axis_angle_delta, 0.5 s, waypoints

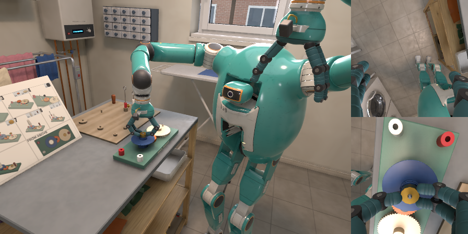R 456 -197 74, -1 1 -100, 64 -77 -1, 19, tips 0 -19 129, 12 18 131, -12 16 131. L 395 278 405, 0 0 -100, 0 -100 0, 126, tips 0 75 145, 12 -74 147, -12 -74 147. Base. Camera 899 482 540, -61 -67 -42, -76 65 5

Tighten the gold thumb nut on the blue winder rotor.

right position: 0.0 0.1 0.0; rotation: 0.00 -0.30 -0.95 1.1; gripper: 0.4; thumb: 0.0 1.4 -0.8; index: 0.0 -1.5 -0.9; middle: 0.0 -1.4 -0.8
left position: 0.0 0.1 0.0
base: 0.0 0.0 0.0
